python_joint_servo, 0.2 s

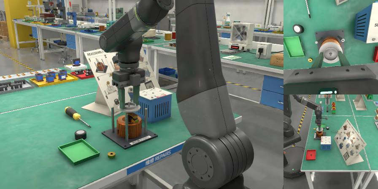R joints 37 24 94 0 62 -1, 364 -307 126, 0 0 -100, -58 -81 0, 49. Torso joints 347. Base. Camera 86 553 469, 25 -91 -32, -96 -26 1
arm.servo_j([0.639, 0.419, 1.632, -0.001, 1.087, -0.019])
arm.gripper.move(0.049)
torso.move(0.347)
base.move(0.000, 0.000, 0.000)

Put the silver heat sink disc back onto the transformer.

arm.servo_j([0.638, 0.436, 1.649, -0.001, 1.051, -0.019])
arm.gripper.move(0.039)
